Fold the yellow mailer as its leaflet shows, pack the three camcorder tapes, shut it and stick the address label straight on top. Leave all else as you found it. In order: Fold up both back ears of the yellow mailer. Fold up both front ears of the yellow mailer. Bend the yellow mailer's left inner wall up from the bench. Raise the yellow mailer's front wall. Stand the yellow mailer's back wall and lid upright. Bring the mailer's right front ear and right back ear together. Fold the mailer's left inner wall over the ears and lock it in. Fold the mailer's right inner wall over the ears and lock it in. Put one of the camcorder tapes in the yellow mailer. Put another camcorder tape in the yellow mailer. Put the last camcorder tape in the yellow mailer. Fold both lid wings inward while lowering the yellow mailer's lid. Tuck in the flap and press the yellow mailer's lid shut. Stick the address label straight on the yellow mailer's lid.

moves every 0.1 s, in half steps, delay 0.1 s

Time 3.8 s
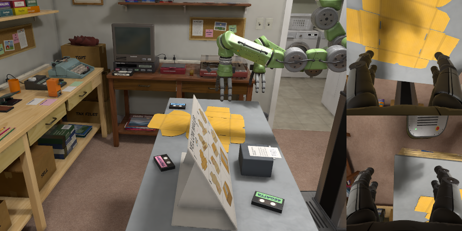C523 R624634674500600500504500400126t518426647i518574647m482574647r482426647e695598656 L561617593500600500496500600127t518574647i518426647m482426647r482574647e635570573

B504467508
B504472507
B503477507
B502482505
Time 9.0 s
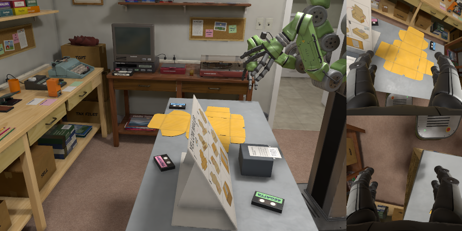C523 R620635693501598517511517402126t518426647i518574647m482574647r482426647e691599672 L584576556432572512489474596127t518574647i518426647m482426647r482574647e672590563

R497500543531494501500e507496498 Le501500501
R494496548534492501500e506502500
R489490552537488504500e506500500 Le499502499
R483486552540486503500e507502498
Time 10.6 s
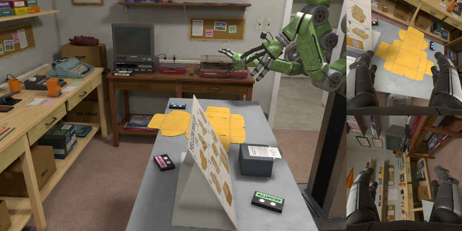C523 R577602702428513568522598504126t518426647i518574647m482574647r482426647e697604672 L584576556432572512489474596127t518574647i518426647m482426647r482574647e672591563

R432442375534434522500
R439434373531436522500
R449424380528438523500
R458418385527440521500
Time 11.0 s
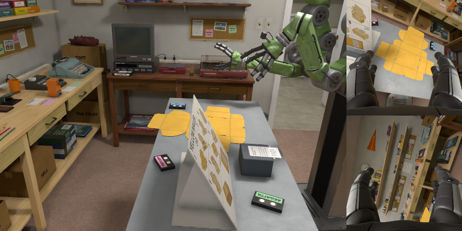C523 R562588674405488530498595532126t518426647i518574647m482574647r482426647e696605672 L584576556432572512489474596127t518574647i518426647m482426647r482574647e672591563

R470416390527440518500
R483418393527442518500
R494422401525444517500
R503428409526448513500e476462497
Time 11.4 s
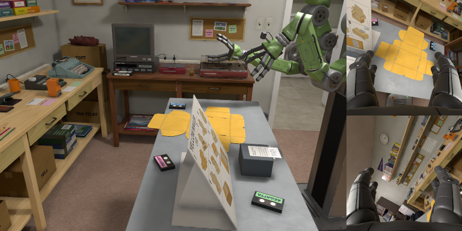C523 R557571650404474487471585543126t518426647i518574647m482574647r482426647e692599671 L584576556432572512489474596127t518574647i518426647m482426647r482574647e672591563

R511436421527452508500e471484496
R513446426533450502500e464492498
R515462444532458497500e466490499
R520476459534464492500e467490500
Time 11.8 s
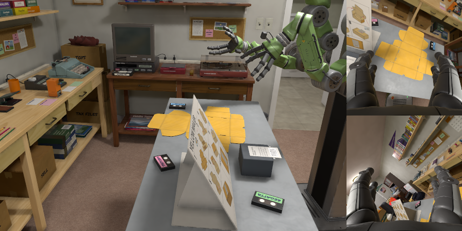C523 R560560634415478452454575547126t518426647i518574647m482574647r482426647e687596671 L584576556432572512489474596127t518574647i518426647m482426647r482574647e672591563

R521492473535470488500e467486500
R521502489535476485500e469484502
R520512502537482482500e470486503
R518520513537488480500e470486503
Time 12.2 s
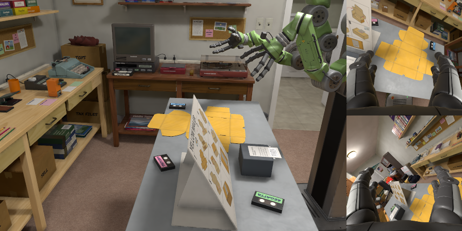C523 R564562629424502435452566557126t518426647i518574647m482574647r482426647e681593671 L584576556432572512489474596127t518574647i518426647m482426647r482574647e672591563

R516524527537492477500e473484503
R515526537537498477500e476482506 Le500500500
R515526546536502478500e479482505 Le500502500
R514526553533506478500e479486508
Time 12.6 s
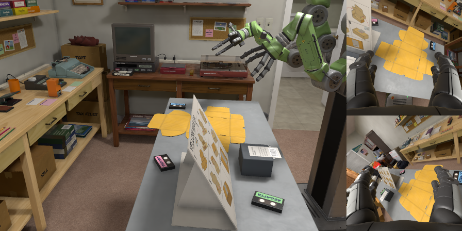C523 R567569638429534439462555574126t518426647i518574647m482574647r482426647e677590672 L584576556432572512489474596127t518574647i518426647m482426647r482574647e672591563

R515524559531508477500e481486507 Le499502499
R516520563530512479500e481486507
R516516563527514481500e485486505 Le497502500
R516512563523514483500e486490506
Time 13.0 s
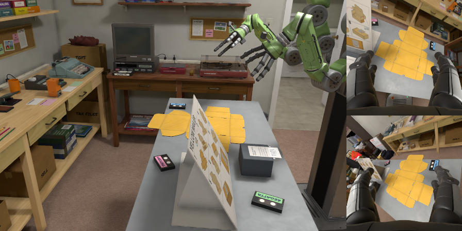C523 R570574650430554452475545586126t518426647i518574647m482574647r482426647e674588674 L584576556432572512489474596127t518574647i518426647m482426647r482574647e672591563

R516508560522514485500e488488505 Le497502500
R514506556520514486500e488488505
R514504550519512488500e489490503
R515502543515512489500
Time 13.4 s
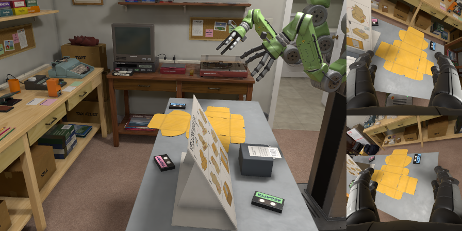C523 R573576663433566468488533594126t518426647i518574647m482574647r482426647e672586675 L584576556432572512489474596127t518574647i518426647m482426647r482574647e671591563

R513500536512510492500
R512500529510508495500
R508498521507506495500e493500502
R505498512
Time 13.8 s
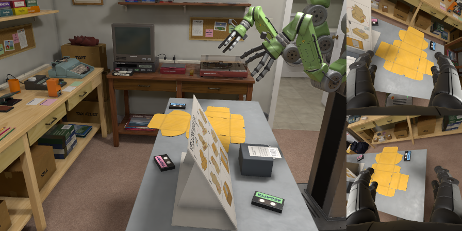C523 R575576670434571477495527596126t518426647i518574647m482574647r482426647e671584675 L584576556432572512489474596127t518574647i518426647m482426647r482574647e671591563

hold
hold
hold
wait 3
R506498500
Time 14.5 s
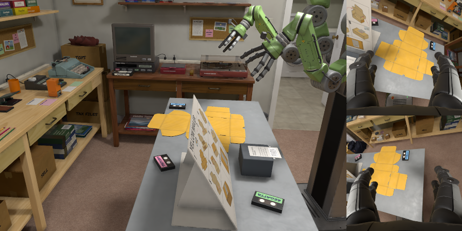C523 R575576670434572477496526596126t518426647i518574647m482574647r482426647e671584675 L584576556432572512489474596127t518574647i518426647m482426647r482574647e671591563

hold
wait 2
Rt500504500i500496500m500496500r500504500 Lt500495500i500505500m500505500r500495500
R503498503501502501500t500510500i500490500m500490500r500510500 L501498501500502503500t500490500i500510500m500510500r500490500
Rt500512500i500488500m500488500r500512500 Lt500488500i500512500m500512500r500488500e506494503
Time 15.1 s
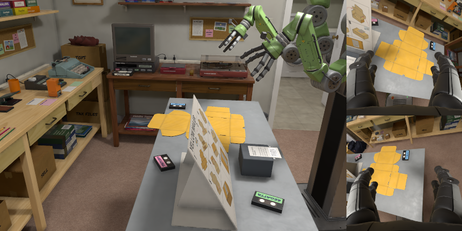C523 R575576671434572478496526596123t518431647i518569647m482569647r482431647e671585675 L583576556432572513490474596122t518569647i518431647m482431647r482569647e671592563

Rt500510500i500489500m500489500r500511500 L503498500500500500500t500490500i500511500m500511500r500489500
Rt500507500i500489500m500489500r500511500 Lt500493500i500511500m500511500r500489500
Rt500505500i500489500m500489500r500511500 Lt500495500i500511500m500511500r500489500
Rt500505500i500489500m500489500r500511500 Lt500495500i500511500m500511500r500489500
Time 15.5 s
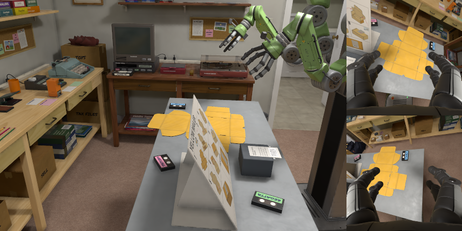C523 R575576671434572478497526597097t518442647i518555647m482555647r482445647e671585675 L584576556432572513490474596097t518558647i518445647m482445647r482555647e672591563

Rt500506500i500489500m500489500r500511500 Lt500494500i500511500m500511500r500489500
Rt500507500i500489500m500489500r500511500 Lt500493500i500511500m500511500r500489500
Rt500508500i500489500m500489500r500511500 Lt500492500i500511500m500511500r500489500
Rt500509500i500489500m500489500r500511500 Lt500491500i500512500m500512500r500488500
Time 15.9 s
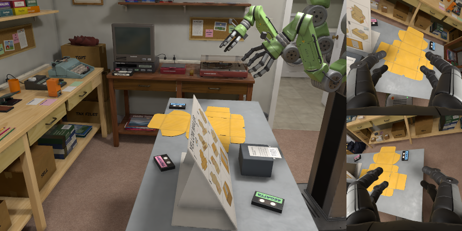C523 R575576671434572478497526597079t518449647i518544647m482544647r482456647e671585675 L583576556432572513490474596079t518551647i518456647m482456647r482544647e672591563

Rt500509500i500488500m500488500r500512500 Lt500491500i500512500m500512500r500488500
Rt500509500i500495500m500495500r500505500 Lt500491500i500505500m500505500r500495500
Rt500509500i500495500m500495500r500505500 Lt500491500i500505500m500505500r500495500
Rt500511500 Lt500492500i500502500m500502500r500498500
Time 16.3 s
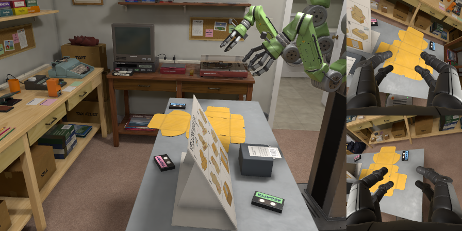C523 R575576671434572478497526597057t518460647i518533647m482533647r482467647e671585675 L584576556432572513490474596057t518540647i518467647m482467647r482533647e672591563

Rt500505499i500488498m500488498r500512498 Lt500490498i500518496m500518496r500482496
Rt500501500i500499500m500499500r500501500 Lt500498500i500501500m500501500r500499500
R503504500t500503499i500498499m500498499r500502499e497504500 L503504500t500495499i500505499m500505499r500495499e501504501
R503516500t500503500i500504500m500504500r500496500e497516500 L503516500t500499500i500492501m500492501r500508501e501516501
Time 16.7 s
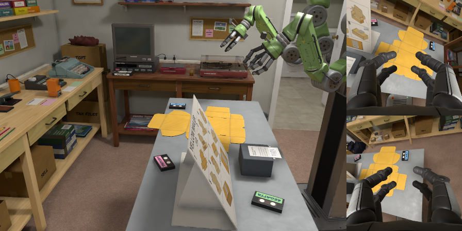C523 R575576671434572478496526597045t518466647i518527646m482527646r482473646e671585675 L584576556432572513490474596041t518532646i518476646m482476646r482524646e672591563

R503532500e500530500 L503532500t500499500e504528501
R503540500e503536500 L503540500e506536503
R503538500e500536500 L501538501e504536501
R501536501e497534500 L501534501e500536500
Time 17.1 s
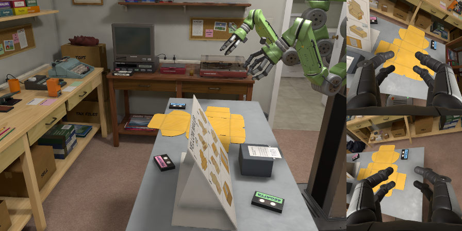C523 R575583671434572478496526597044t518470646i518530646m482530646r482470646e672592675 L584583556432572513490474596045t518531646i518470646m482470646r482530646e673598563

R501534501e497534500 L503534500e499536499
R503534500e497534500 L503534500e499536499
R503534500e497534500 L503534500e500536500
R503532500e497532500 L503532500e499534499
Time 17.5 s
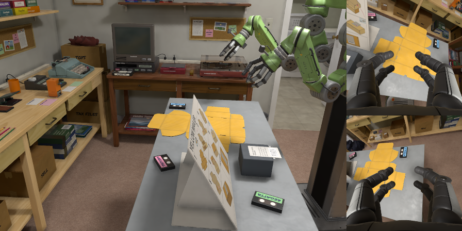C523 R575591671434572478496526597044t518470646i518530646m482530646r482470646e672600675 L584591556432572513490474596046t518531646i518470646m482470646r482530646e673606563

R503532500e497532500 L503532500e499534499
R503524500e494528500 L503524500e493530499
R501512501e490518502 Le491518498
Re493506502
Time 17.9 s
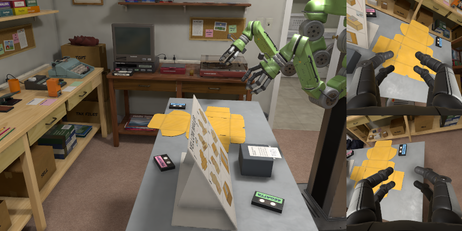C523 R575597671434572478497526597044t518470646i518530646m482530646r482470646e671606675 L584597556432572513490474596046t518531646i518469646m482469646r482530646e672612563

R503498500 L501498501
hold
hold
L503500500
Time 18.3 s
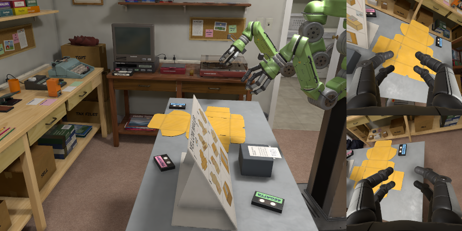C523 R575597671434572478497526597044t518470646i518530646m482530646r482470646e671606675 L584597556432572513490474596046t518531646i518469646m482469646r482530646e672612563

L501502496500498500500
L498506487497494500500
L496510478494488500500
L494514465492482500500
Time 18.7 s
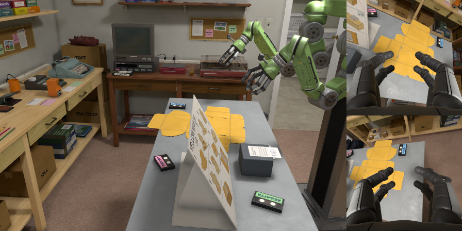C523 R575597671434572478497526597044t518470646i518530646m482530646r482470646e671606675 L583598554431572510487475596046t518531646i518469646m482469646r482531646e672613563

L492518452489476501500
L491522441485470502500
L492522431483466504500
L493520421479462505500
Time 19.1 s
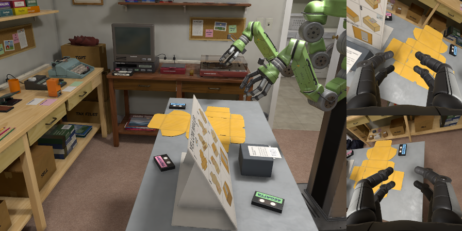C523 R575597671434572478496526597044t518470646i518530646m482530646r482470646e671606675 L581602542431571490469483594046t518531646i518469646m482469646r482531646e673615564

L498516415474460509500
L502510413468458512500
L505502413464460513500
L507492417460464518500
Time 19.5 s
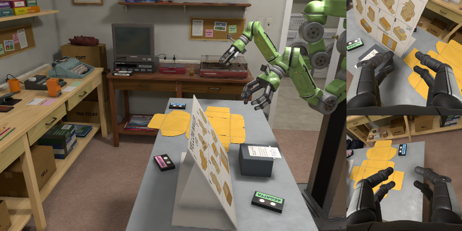C523 R575597670434572478496526597044t518470646i518530646m482530646r482470646e671606675 L580605523434562457444498583046t518531646i518469646m482469646r482531646e675620566

L507480426454468521500
L507470442450474523500
L501458460448482526500
L489442482446492530500
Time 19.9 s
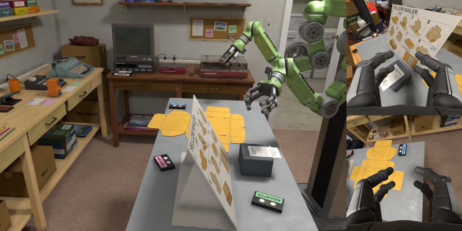C523 R575597670434572478497526597044t518470646i518530646m482530646r482470646e671606675 L581600508439533428427513567046t518531646i518469646m482469646r482531646e680626568

L472422504451502540500
L457412524460512548500
L447416544467524549500
L443432561474536544500
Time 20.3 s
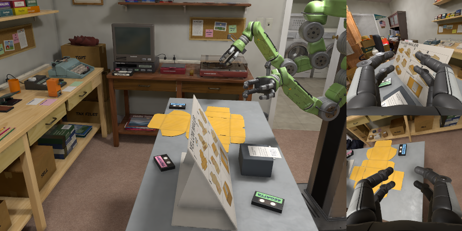C523 R575597671434572478497526597044t518470646i518530646m482530646r482470646e671606675 L572580511432485428427510567046t518531646i518469646m482469646r482531646e679629569

L439450577481544536500
L437468591484552526500
L435488603488558516500
L440512610495560506500
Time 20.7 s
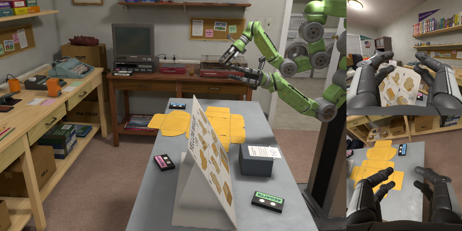C523 R575597671434572478497526597044t518470646i518530646m482530646r482470646e671606675 L559573528419465454449506585046t518531646i518469646m482469646r482531646e678630569

L445534612498560496500
L452554610504560487500
L461568607507556477500
L466592622511562467500e513340504
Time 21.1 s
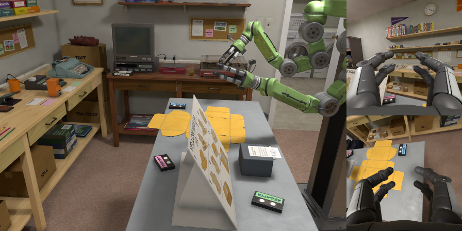C523 R575597671434572478497526597044t518470646i518530646m482530646r482470646e671606675 L548579547407467484480508598046t518531646i518469646m482469646r482531646e681613569

L476618634514566454500
L484634623515560444500
L494630591514546443500
L505610558511530451500
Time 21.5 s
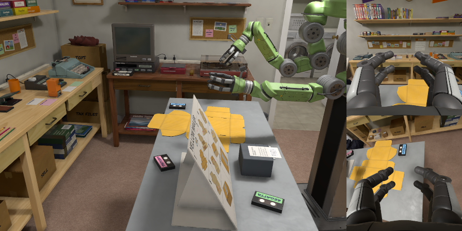C523 R575597671434572478497526597044t518470646i518530646m482530646r482470646e671606675 L543604571402498521521497598046t518531646i518469646m482469646r482531646e680600570

L509588538509520460500
L514576529508514464500
L515562522505510467500
L514550515504508474500
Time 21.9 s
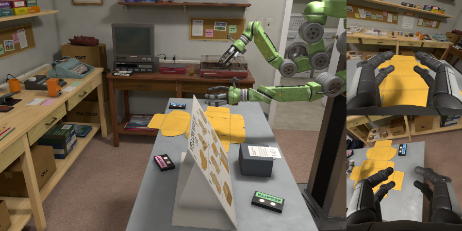C523 R575597671434572478496526597044t518470646i518530646m482530646r482470646e671606675 L545622579408522532529485595046t518531646i518469646m482469646r482531646e679599570

L510536509503504481500
L509524505501502487500
L507512504501502493500
hold
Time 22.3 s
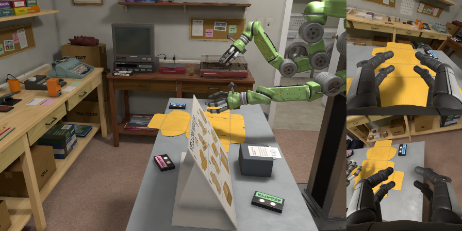C523 R575597671434572478497526597044t518470646i518530646m482530646r482470646e671606675 L547628580411531534529481594046t518531646i518469646m482469646r482531646e678598570

hold
hold
R504514477501502499500e500498500 L491498484497500492500e481502494
R506532452503504497500e505502491 L477500466493500483500e463498488
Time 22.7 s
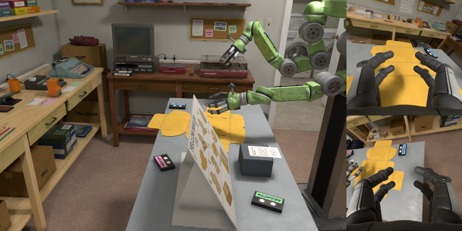C523 R575598669434572479497526597044t518470646i518530646m482530646r482470646e671607674 L546629579412533534529481594046t518531646i518469646m482469646r482531646e677598569

R509546427504506496500 L465500450492500476500
R511554413504508496500 L457502440491500471500
R512560406504508496500 L454502435490498469500
R512560406505508494500 L455502436488498468500
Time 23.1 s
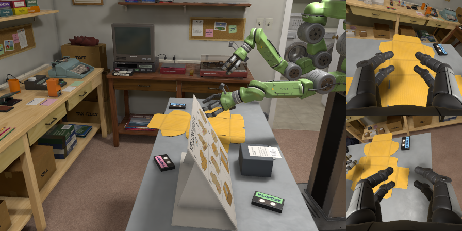C523 R577611649436576486504522597044t518470646i518530646m482530646r482470646e676611669 L536630565422554531525481595046t518531646i518469646m482469646r482531646e662592564

R513560407505508494500 L457506437488498468500
R512560409504508496500 L458512441490498469500
R512562412504508496500 L466532454490498469500
R511564413504506496500 L479548470488498471500
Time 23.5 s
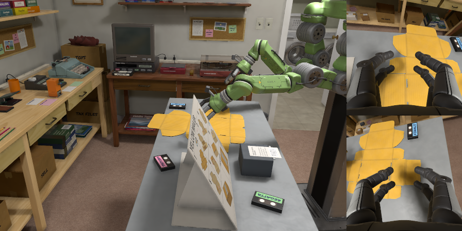C523 R579623632438578492511518598044t518470646i518530646m482530646r482470646e678614664 L529635555435571527521483596046t518531646i518469646m482469646r482531646e644584558

R510574426503506494500 L489550488487498475500
R510582444503508494500 L499540499490500481500
R507580471504506496500 L503522503495500490500
R505566491503504497500
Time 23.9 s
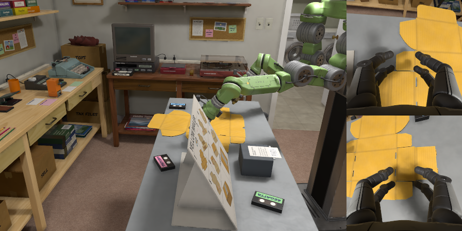C523 R580642619442581499517514598044t518470646i518530646m482530646r482470646e677617661 L527645552446581522518486597046t518531646i518469646m482469646r482531646e636582557

R504536501
R503510503
R501500501
hold
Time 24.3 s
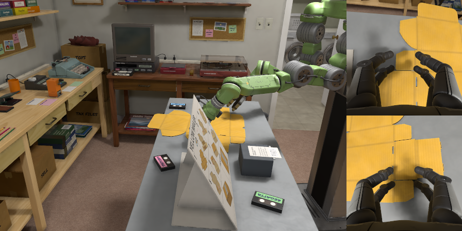C523 R581645619442581499517514598044t518470646i518530646m482530646r482470646e678618661 L527645553445581522518486597046t518531646i518469646m482469646r482531646e636582557

hold
hold
R500498503
hold
hold
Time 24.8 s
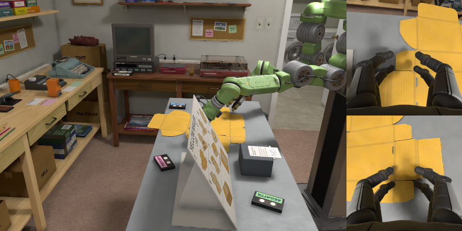C523 R580645620442581499517514598044t518470646i518530646m482530646r482470646e678618661 L527645553445581522518486597046t518531646i518469646m482469646r482531646e636582557

hold
R500516503500502500500e499498499 L502518504e494520500
R500532503e500496500 L502536504500498497500e493534502
R501534501e503496503 L502538504e494534500
R503528503500500503500e503496503 L500526503e497524500
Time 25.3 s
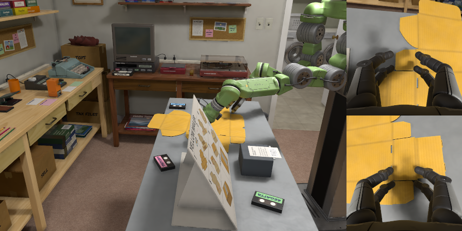C523 R580650620442582499518514597044t518470646i518530646m482530646r482470646e679618661 L527650553446582521517486598046t518531646i518469646m482469646r482531646e635588557

R503520503e504496504 L503520503e499518499
R503512503e503496503 L506510503e500516500
R500504508499498501500e500496500 L509504505e506516503
R501504517500496500500 L512504508500496500500e512520508
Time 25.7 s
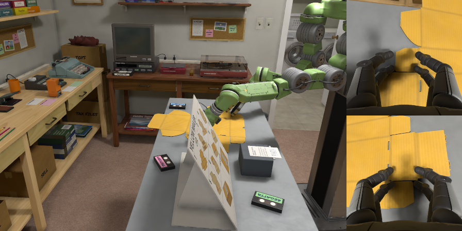C523 R580653620441581499518514597044t518470646i518530646m482530646r482470646e680617663 L527653553446582521517486598046t518531646i518469646m482470646r482531646e636592558

R497502527500492500500m500502501 L516504515500492500500m500500501e519524512
R495502536500488500500 L521504519500490500500e526528516
R493502547500486500500m500505502 L527504524500486500500
R492502554500484500500m500506502 L534506528501484499500
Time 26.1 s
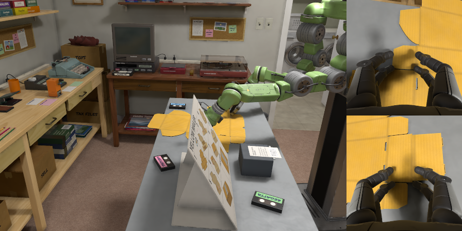C523 R579653627442581495510514599044t518470646i518530646m482526645r482470646e683618665 L531653556444581516510487599046t518531646i518469646m482467647r482531646e642597561

R490502556500484500500m500507502 L537508533501484499500m500503500
R489502554500484500500m500508502 L537508533501482499500m500505499
R491502549500486500500m500508502 L533508529503484497500m500506499
R492502541500488500500m500509502 L528508525503488497500m500507499
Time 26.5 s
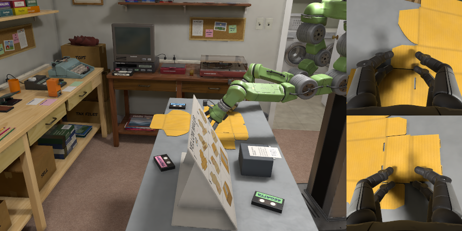C523 R577653636443581489500514599044t518470646i518530646m482527646r482470646e684618668 L537653561442581510499487599046t518531646i518469646m482466647r482531646e650601566

R493502529500490500500 L521508519501490499500m500507499
R495502520500494500500m500509501 L516504515
R499490513 L510492509
R495476506497500500500 L503478503507496498500m500506500
